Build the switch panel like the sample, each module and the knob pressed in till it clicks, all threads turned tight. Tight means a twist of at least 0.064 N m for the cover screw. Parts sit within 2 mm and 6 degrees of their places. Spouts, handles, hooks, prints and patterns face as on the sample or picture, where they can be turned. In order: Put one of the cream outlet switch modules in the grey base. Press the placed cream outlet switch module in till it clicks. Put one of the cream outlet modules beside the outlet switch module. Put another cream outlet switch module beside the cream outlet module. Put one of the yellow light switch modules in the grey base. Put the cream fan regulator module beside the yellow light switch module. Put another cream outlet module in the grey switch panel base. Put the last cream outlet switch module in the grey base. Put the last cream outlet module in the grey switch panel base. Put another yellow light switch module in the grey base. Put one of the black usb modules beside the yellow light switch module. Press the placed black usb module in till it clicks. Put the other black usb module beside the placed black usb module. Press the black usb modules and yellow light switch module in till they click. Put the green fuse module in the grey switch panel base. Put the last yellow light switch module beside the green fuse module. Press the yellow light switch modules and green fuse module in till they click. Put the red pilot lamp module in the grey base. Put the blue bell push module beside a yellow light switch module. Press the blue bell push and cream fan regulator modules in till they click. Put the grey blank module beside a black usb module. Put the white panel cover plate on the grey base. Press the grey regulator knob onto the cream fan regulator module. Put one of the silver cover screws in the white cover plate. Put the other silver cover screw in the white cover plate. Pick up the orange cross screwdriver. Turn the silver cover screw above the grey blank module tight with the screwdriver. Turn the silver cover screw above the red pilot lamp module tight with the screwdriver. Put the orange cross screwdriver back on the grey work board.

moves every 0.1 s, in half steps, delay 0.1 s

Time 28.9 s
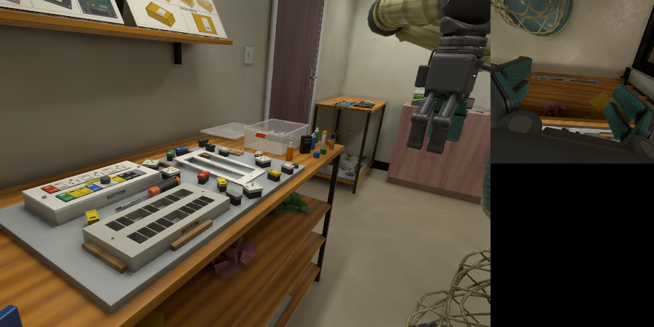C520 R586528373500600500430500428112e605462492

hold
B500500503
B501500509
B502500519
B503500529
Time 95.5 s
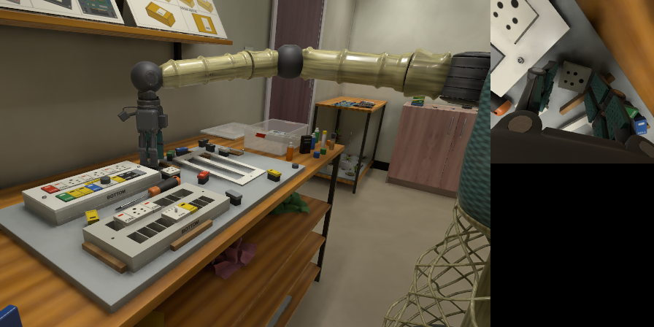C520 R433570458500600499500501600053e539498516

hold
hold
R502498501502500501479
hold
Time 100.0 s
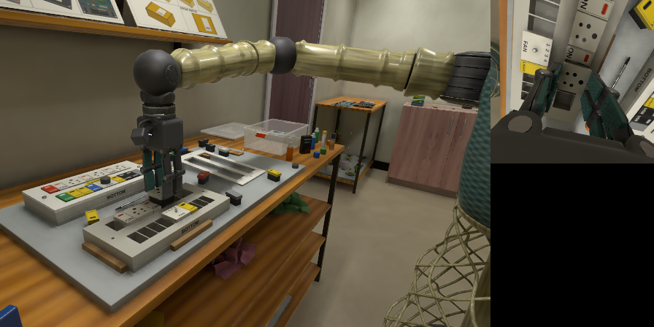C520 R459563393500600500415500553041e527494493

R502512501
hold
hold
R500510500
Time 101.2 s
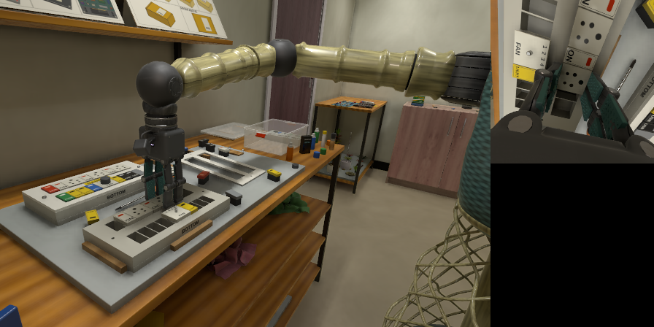C520 R460568393499600500415499553041e527496493

R500498500501502498507
hold
hold
R500496500
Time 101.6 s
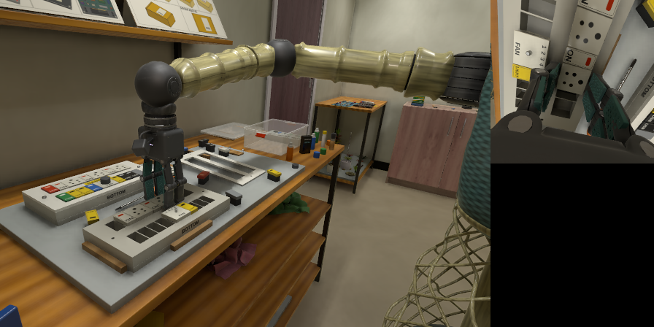C520 R460568393500600500416500554048e527496493

R500488500
R501480503500500500505
R503482510
R507492522e511504525
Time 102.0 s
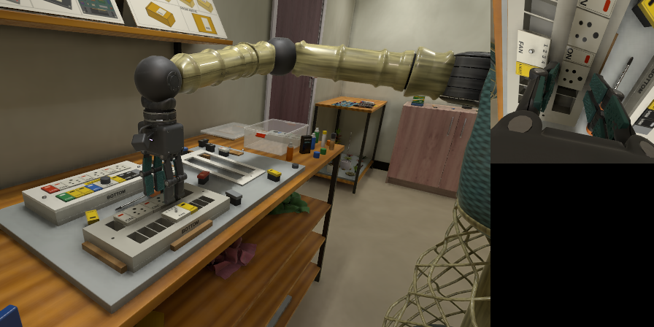C520 R460564394500600500416500554053e527494494

R512500544500502500500
R517502567500504500500
R521498587500504500500
R526498598501504498500
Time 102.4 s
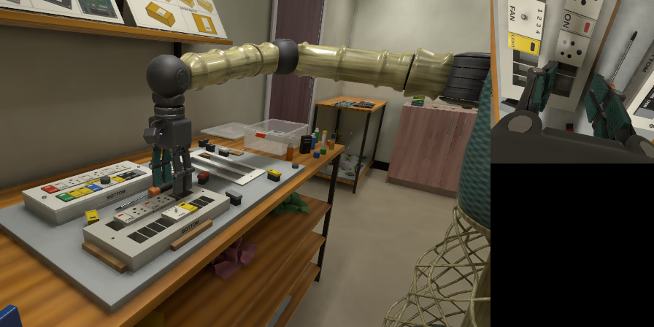C520 R462565405499600500417499555053e531495502

R528498605501504498500
R527498606e554508584
R527498606500504500500
R527500606
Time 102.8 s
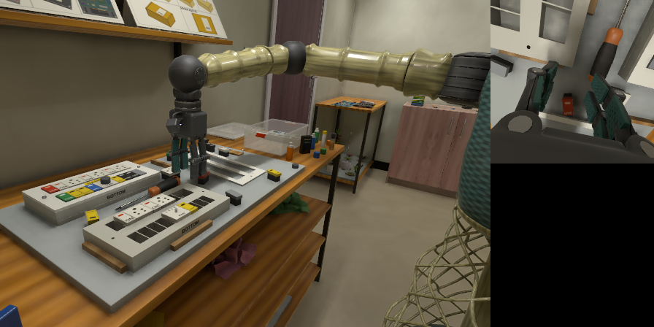C520 R468564429500600500418500557053e542495520

R528500605501504498500
R528500605501504498500
R527498606501504498500
R527498606500504500500
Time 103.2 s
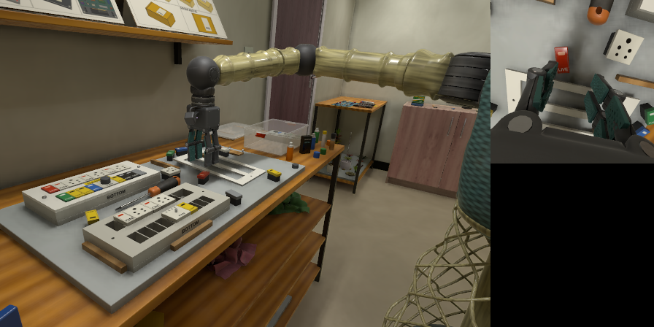C520 R474565452500600500420500560053e556496537

R528498605500504500500e569514559
R528500605e570514556
R527500606503504499500e569514551
R526498604e569512547
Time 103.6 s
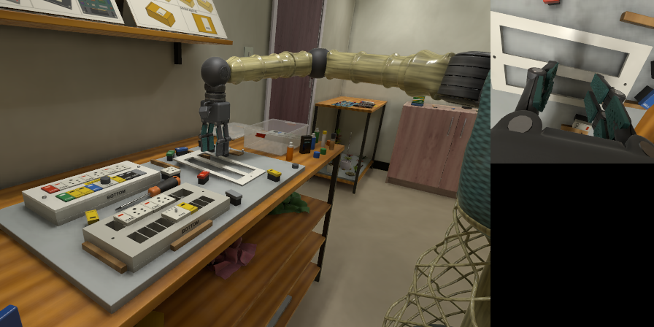C520 R480565476500600499421500562053e571498551

R526498602500504500500
R525500599500504500500
R522502584501504498500
R518504565503504499500
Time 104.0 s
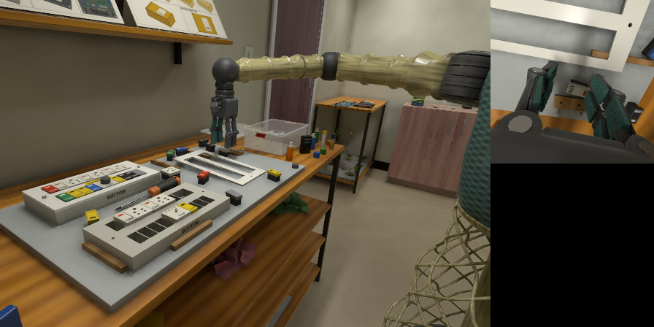C520 R485565498500600499423500564053e587500560

R511506542
R507506523500502500500
R503502510
R502500501
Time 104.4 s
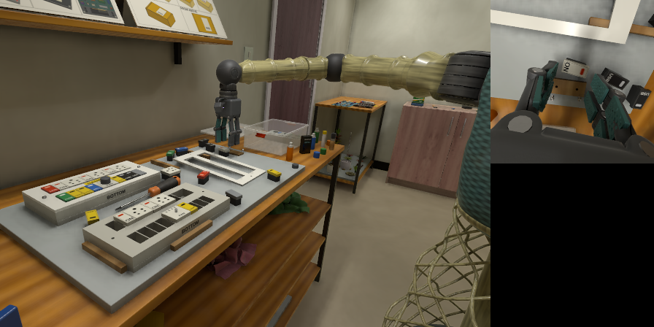C520 R487566507500600499425501566053e593501564

hold
hold
hold
hold
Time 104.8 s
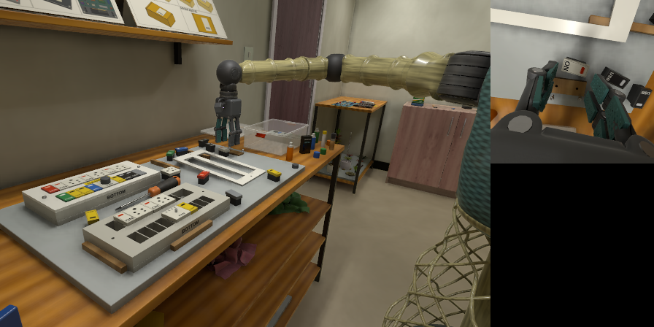C520 R487566507500600499425500566053e594501564

R499498497
R499498497
hold
hold
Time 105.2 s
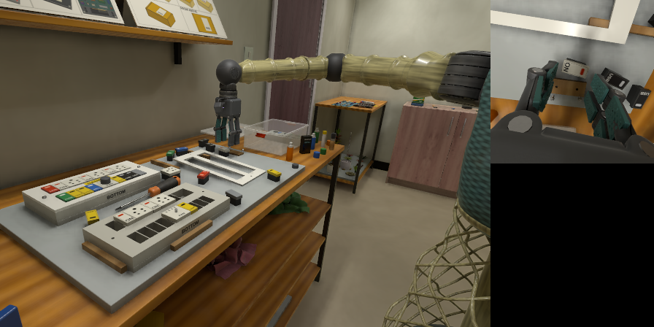C520 R487566506500600500425500566053e593501564

hold
R503506499
R503512497
R501516496
